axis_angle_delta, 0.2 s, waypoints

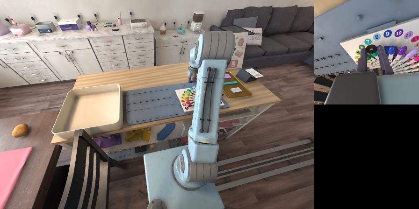R 575 -189 102, 0 0 -100, -10 -100 0, 23. Camera 14 169 608, 61 -13 -78, -20 -98 0

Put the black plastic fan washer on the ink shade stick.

position: -8.6 -2.3 4.0; rotation: 0.00 0.00 1.00 37.8; gripper: 0.1
